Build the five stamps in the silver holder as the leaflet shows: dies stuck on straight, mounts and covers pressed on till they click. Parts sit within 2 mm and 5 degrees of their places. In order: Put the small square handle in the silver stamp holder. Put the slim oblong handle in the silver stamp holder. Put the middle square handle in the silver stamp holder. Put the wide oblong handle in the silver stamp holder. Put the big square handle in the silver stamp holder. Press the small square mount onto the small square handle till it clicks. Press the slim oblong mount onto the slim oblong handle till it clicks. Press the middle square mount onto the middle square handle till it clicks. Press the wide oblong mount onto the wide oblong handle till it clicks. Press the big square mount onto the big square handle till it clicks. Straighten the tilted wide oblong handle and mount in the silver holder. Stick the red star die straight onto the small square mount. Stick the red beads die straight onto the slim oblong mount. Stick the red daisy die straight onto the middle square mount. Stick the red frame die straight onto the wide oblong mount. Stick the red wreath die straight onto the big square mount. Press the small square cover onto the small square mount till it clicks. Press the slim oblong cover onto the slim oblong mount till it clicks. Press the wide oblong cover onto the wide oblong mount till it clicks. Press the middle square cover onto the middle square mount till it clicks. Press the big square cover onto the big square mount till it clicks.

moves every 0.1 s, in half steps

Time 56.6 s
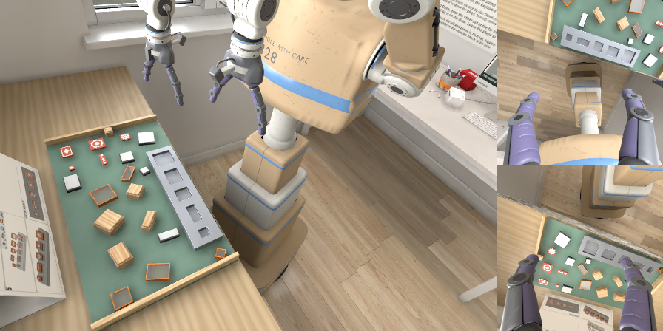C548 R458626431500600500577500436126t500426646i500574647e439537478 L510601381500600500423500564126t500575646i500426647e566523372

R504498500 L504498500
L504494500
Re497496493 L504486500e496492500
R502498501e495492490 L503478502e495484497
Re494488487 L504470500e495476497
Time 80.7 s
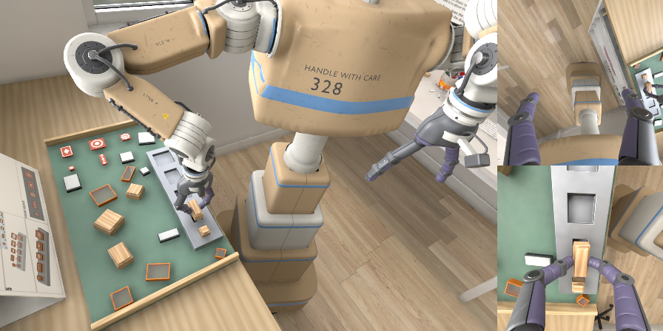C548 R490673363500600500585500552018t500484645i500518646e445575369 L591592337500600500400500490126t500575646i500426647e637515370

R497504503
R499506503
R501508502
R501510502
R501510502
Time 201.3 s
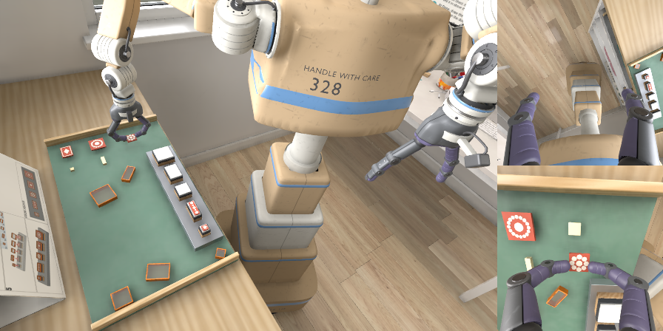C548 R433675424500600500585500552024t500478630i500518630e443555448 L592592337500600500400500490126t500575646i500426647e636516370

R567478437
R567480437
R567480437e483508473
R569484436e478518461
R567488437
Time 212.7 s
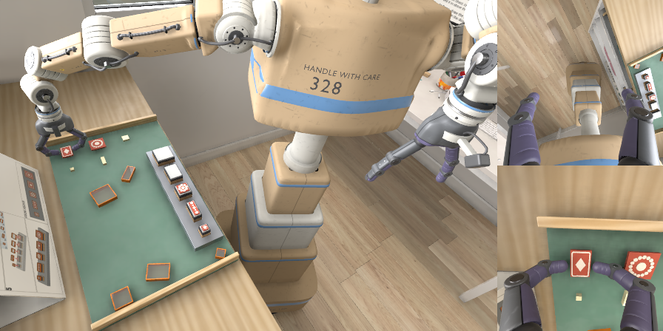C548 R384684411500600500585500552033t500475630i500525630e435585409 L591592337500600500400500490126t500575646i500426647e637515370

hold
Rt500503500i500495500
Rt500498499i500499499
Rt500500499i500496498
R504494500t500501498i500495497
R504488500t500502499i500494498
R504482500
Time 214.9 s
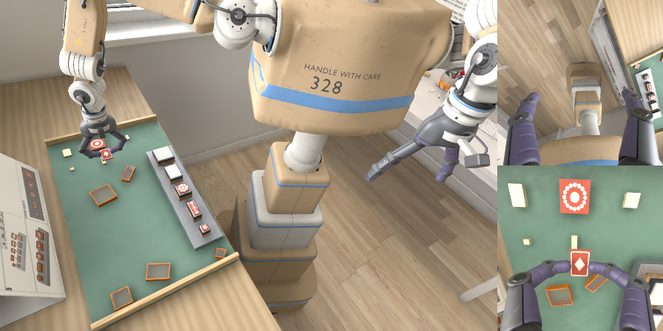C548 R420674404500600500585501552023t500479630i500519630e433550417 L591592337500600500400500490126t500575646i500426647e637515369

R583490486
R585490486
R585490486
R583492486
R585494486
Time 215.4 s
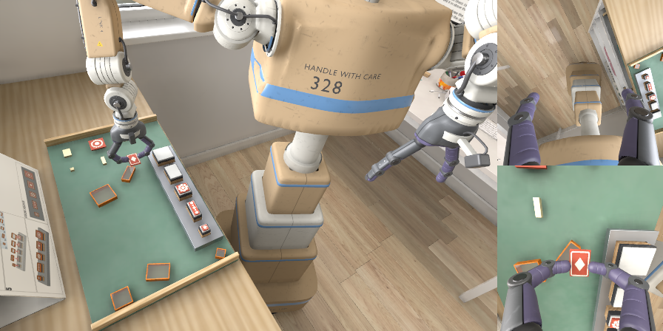C548 R442672400500600499585501552023t500479630i500519630e434548417 L592592337500600500400500490126t500575646i500426647e637515369

R584494488502498499500
R584494488
R583496486
R578496486
R566498489
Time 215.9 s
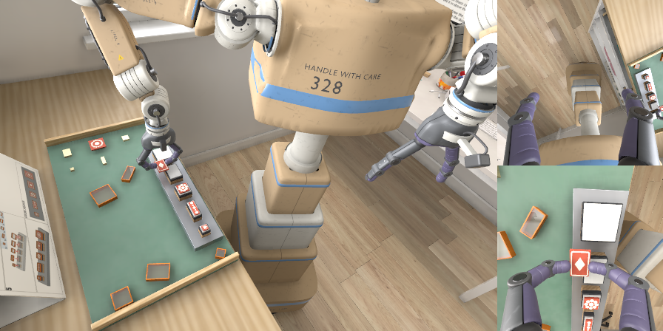C548 R463671396500600500585500553023t500479630i500519630e432556410 L591592337500600500400500490126t500575646i500426647e637515369

R551500493
R529502497
R513504501
R505502502
hold
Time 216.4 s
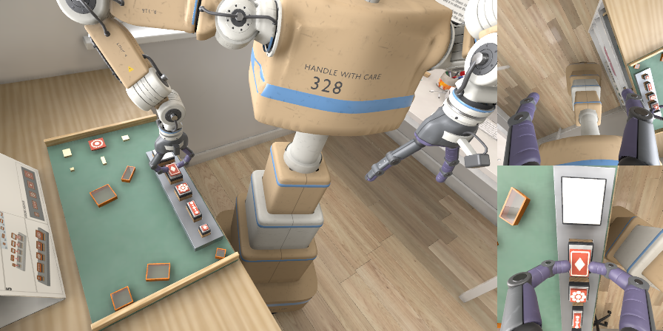C548 R470672395500600500585500553024t500479630i500519630e432561406 L591592337500600500400500490126t500575646i500426647e637515369

hold
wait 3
R501502504
R501506504
R503506503
R503502501
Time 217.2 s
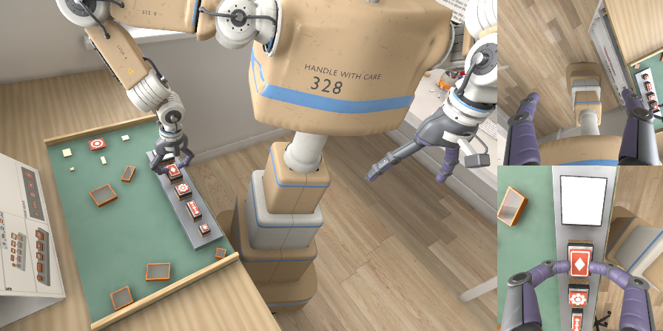C548 R470674395500600500585500553024t500479630i500519630e432562405 L591592337500600500400500490126t500575646i500426647e637515369

R503500501
Rt500504499i500494498
R503500503t500501499i500498499
Rt500499500i500501500
Rt500497500i500503500
hold
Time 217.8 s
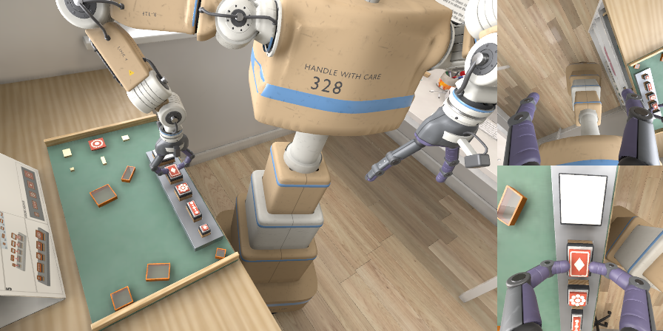C548 R470674395500600500585500553026t500477630i500520630e432563405 L591592337500600500400500490126t500575646i500426647e637515369

R501498502i500503500
Ri500502500
R501496502498500501500
hold
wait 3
R503496503
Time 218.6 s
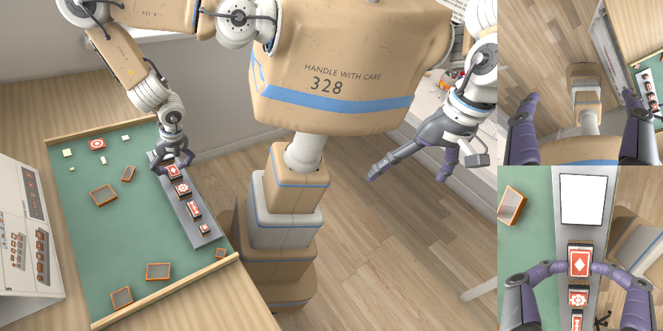C548 R470674395500600500585500553030t500476630i500523630e432562405 L591592337500600500400500490126t500575646i500426647e637515369

R501492504
R501488502t500506500i500495500
R501488502
hold
R503494501t500503500i500496500
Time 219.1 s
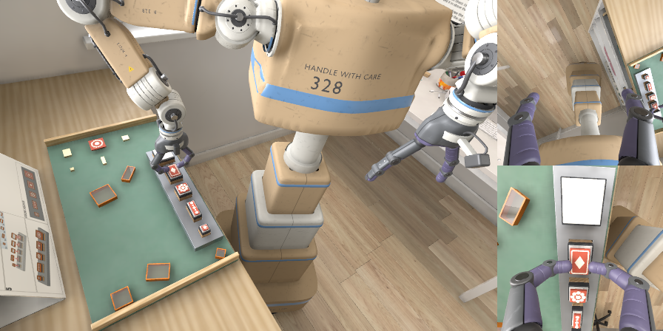C548 R470672395500600500585500553021t500481630i500519630e432561406 L591592337500600500400500490126t500575646i500426647e637515369

R503496501
Rt500497500i500499500
R501500504t500500499i500496499
R501502504t500502500i500499500
R501504504t500502499i500497499
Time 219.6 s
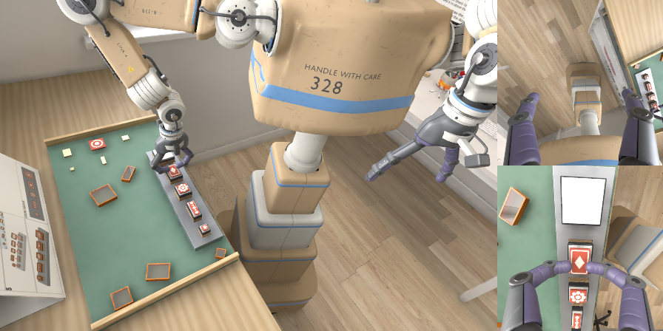C548 R470673395500600500585500553017t500482629i500515630e432561406 L591592337500600500400500490126t500575646i500426647e637515369

R501506502t500500501i500501501
R501504502t500501501
R503502501t500501501
hold
Ri500502501
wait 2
R503496503t500498502i500504502
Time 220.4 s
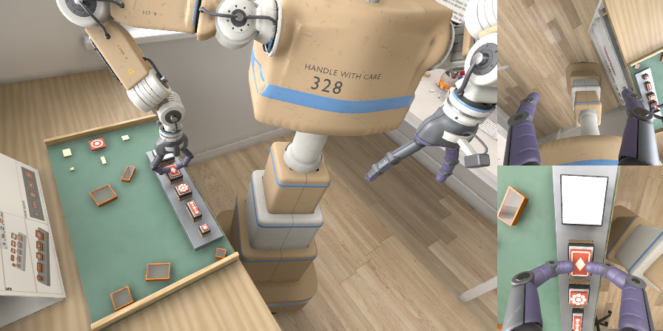C548 R470674395500600500585501553015t500484629i500515630e432562405 L591592337500600500400500490126t500575646i500426647e637515369

R501490504i500505502
R496486506t500497501
R485486510t500499500i500501500e500476522
R459488521t500500499i500499499e503464540
R432492529t500495499i500504499
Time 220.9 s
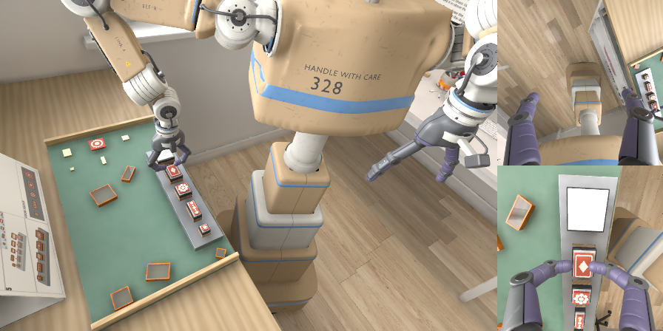C548 R465671396500600500585500553021t500481631i500519631e432557410 L592592337500600500400500490126t500575646i500426647e637515369

R414496539t500486500i500513499
R406502544i500513500
R403506543t500491501
R403510543
R405514542
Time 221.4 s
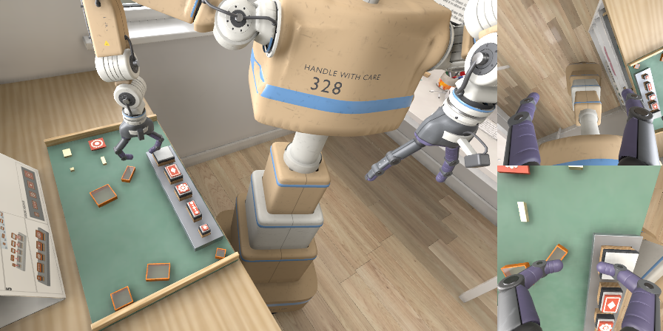C548 R441673407500600500585500553047t500467631i500532631e434548418 L591592337500600500400500490126t500575646i500426647e637515370

R403516543t500500499
R405516542e496522500
R405518542
R407518542
R410516540
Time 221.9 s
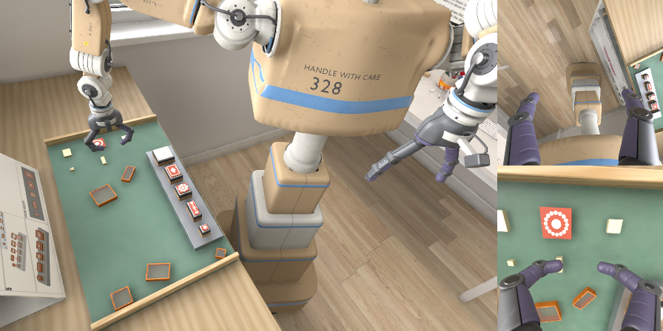C548 R416678417501600500585500553048t500467630i500532631e433553417 L591592337500600500400500490126t500575646i500426647e637515370

R427512533501502502500
R448508525e495540472
R472504516e497530475
R490500508e499514487
Re500508494
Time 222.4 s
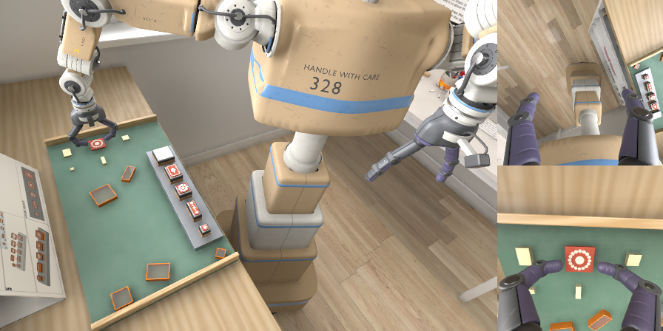C548 R403681423500600500585500552048t500467630i500532631e432561412 L591592337500600500400500490126t500575646i500426647e637515369

hold
hold
hold
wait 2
R502496499
hold
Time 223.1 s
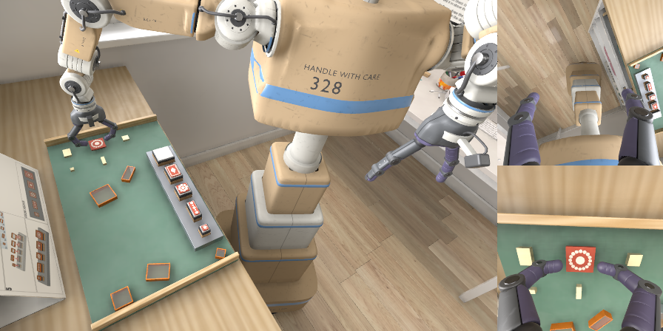C548 R403681422500600500585500552048t500467630i500532631e432562411 L591592337500600500400500490126t500575646i500426647e637515369

R503496501
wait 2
R503500503
R503504503500498500500
R503506501
R503506501
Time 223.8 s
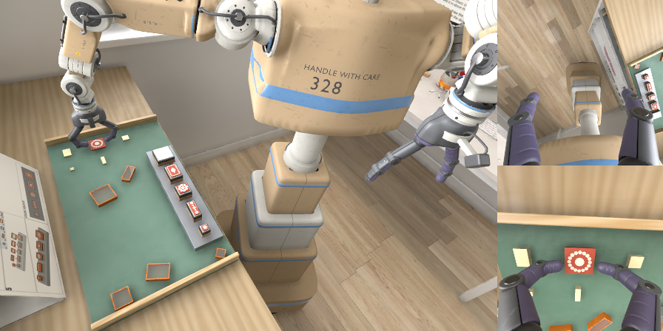C548 R404683423500600500585500553048t500467630i500532631e432563410 L591592337500600500400500490126t500575646i500426647e637515369

R503504501
R503502501e499512486
hold
hold
hold
Rt500504500i500495500
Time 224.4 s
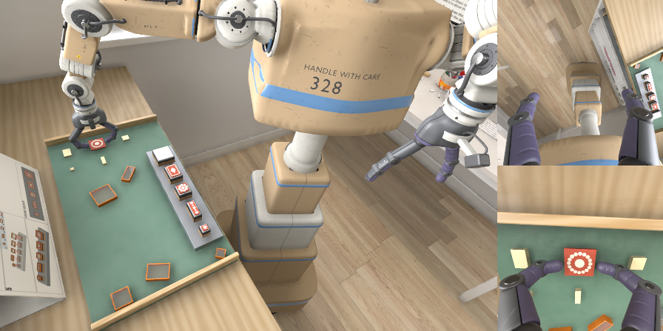C548 R404684422500600500585500553048t500467630i500532631e432565408 L591592337500600500400500490126t500575646i500426647e637515369

hold
Ri500495500
Rt500506500i500495500
Rt500501500i500495500
Rt500502499i500497499
Rt500504498i500494497
hold
R503496501i500495498
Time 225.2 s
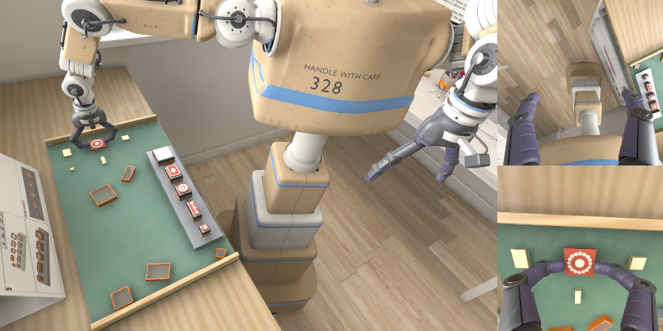C548 R404683422500600500585500553038t500471630i500526630e432565408 L591592337500600500400500490126t500575646i500426647e637515369

R503492501t500505499
R503486501
R503480501t500505498i500494498
R505478502e503484501
R517480500t500505498i500492498e501482497
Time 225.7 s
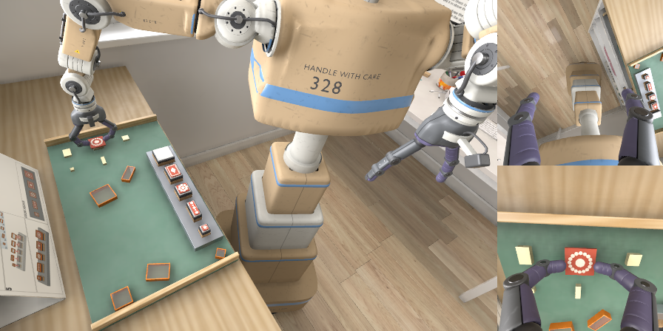C548 R404681422500600500585500553038t500472630i500527630e432561410 L592592337500600500400500490126t500575646i500426647e637515369

R531478496e502472499
R550478491
R566478489
R579478488
R579480488
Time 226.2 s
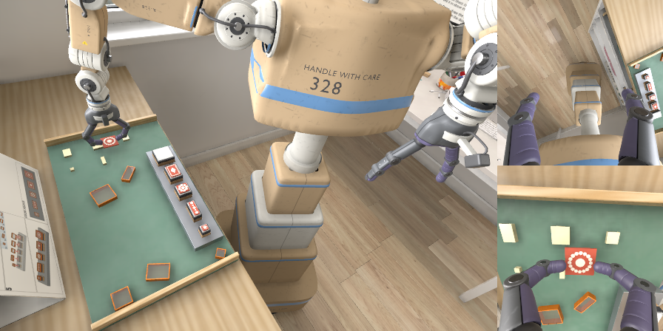C548 R417676420499600500585500553038t500472630i500527631e433551411 L592592337500600500400500490126t500575646i500426647e637515370

R579482488
R578484486
R578486486
R579486488
R579488488
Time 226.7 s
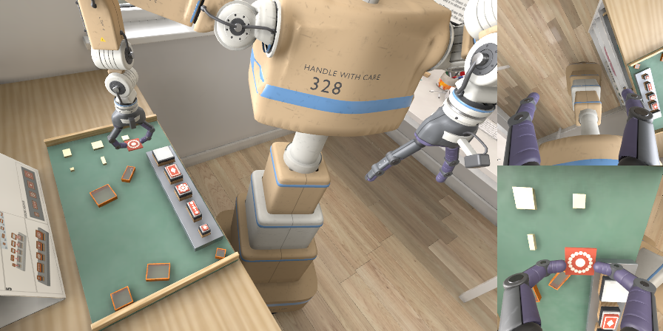C548 R437672416499600500585500553038t500472630i500527631e434546412 L591592337500600500400500490126t500575646i500426647e637515370

R579490488
R577494489
R574496490499500498500
R559498491
R545500493
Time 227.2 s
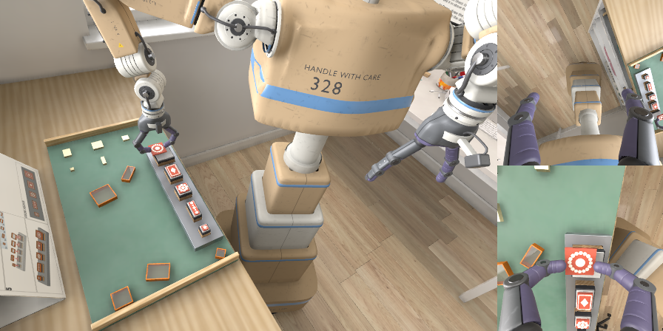C548 R456671413500600500585500553038t500472630i500527631e433549411 L592592337500600500400500490126t500575646i500426647e637515370

R526502496
R513502499
R505500502
hold
hold
hold
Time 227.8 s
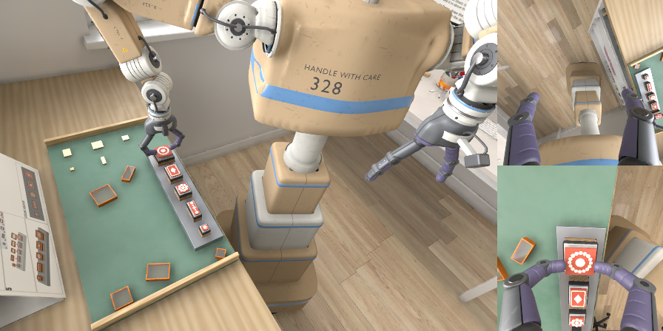C548 R459672412500600500585500553038t500472630i500527631e433551410 L591592337500600500400500490126t500575646i500426647e637515370

hold
R501498504
hold
R501498504
R501498502
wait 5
R501500502502500499500
R503504501503498497500
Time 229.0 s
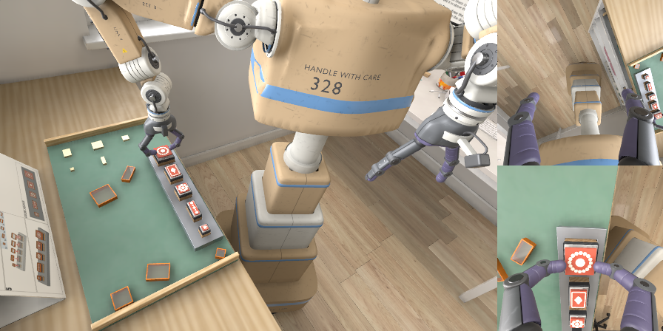C548 R459673412501600501585499553038t500472630i500527631e433551410 L591592337500600500400500490126t500575646i500426647e637515370

R503504501i500492496
R501502502
R501502502
Rt500504499i500494498
R503498503t500501500i500498500
Rt500499500i500501500
Rt500497500i500503500
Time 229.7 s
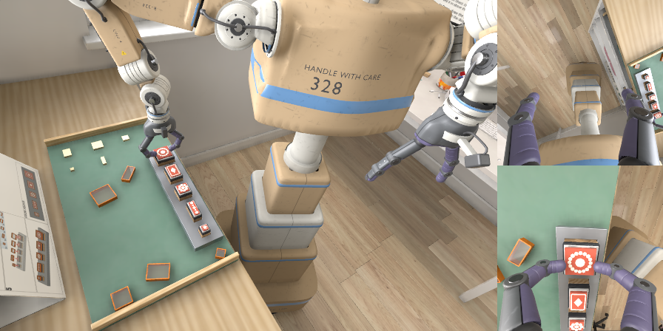C548 R459674412502600501585498553038t500472630i500527631e433552409 L591592337500600500400500490126t500575646i500426647e637515370

Rt500497500
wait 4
Rt500501500
hold
hold
R501494502
R501492502
